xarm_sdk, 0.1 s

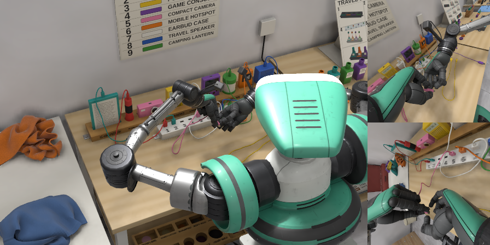R 456 14 150, -57 82 0, 55 38 -74, 13, tips 18 27 106, 18 67 108, 7 43 74, -10 40 66, -21 39 60. L 465 19 164, -34 -28 -90, -81 57 13, 0, tips 11 -39 124, 16 -57 127, 7 -44 67, -10 -41 60, -21 -40 54. Base. Camera -657 651 1324, 67 -31 -67, -41 -91 1
right.set_servo_cartesian([456.4, 13.8, 150.0, -90.3, -42.2, 34.8])
right.set_gripper_position(114)
right.move_thumb(17.6, 27.2, 106.4)
right.move_index(17.8, 67.1, 108.2)
right.move_middle(6.6, 43.1, 73.8)
right.move_ring(-9.7, 40.4, 65.7)
right.move_little(-21.1, 38.9, 59.7)
left.set_servo_cartesian([464.6, 18.5, 164.3, 171.9, -24.7, -122.0])
left.set_gripper_position(0)
left.move_thumb(10.6, -39.1, 124.4)
left.move_index(15.9, -56.7, 126.7)
left.move_middle(6.7, -44.3, 66.8)
left.move_ring(-10.3, -41.3, 59.7)
left.move_little(-21.3, -40.3, 53.7)
base.move(0.0, 0.0, 0.0)

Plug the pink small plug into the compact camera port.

right.set_servo_cartesian([457.3, 17.3, 152.2, -92.4, -42.4, 36.2])
right.set_gripper_position(116)
right.move_thumb(17.6, 27.0, 106.4)
right.move_index(17.9, 67.2, 108.1)
right.move_middle(6.6, 43.1, 73.9)
right.move_ring(-9.7, 40.5, 65.7)
right.move_little(-20.8, 38.8, 59.7)
left.set_servo_cartesian([464.6, 18.6, 164.4, 171.9, -24.7, -122.0])
left.move_thumb(13.9, -46.5, 123.0)
left.move_index(16.8, -49.2, 124.5)
left.move_middle(6.7, -44.2, 66.1)
left.move_ring(-10.5, -41.6, 59.1)
left.move_little(-21.1, -41.2, 53.0)
base.move(0.0, -0.1, 0.0)
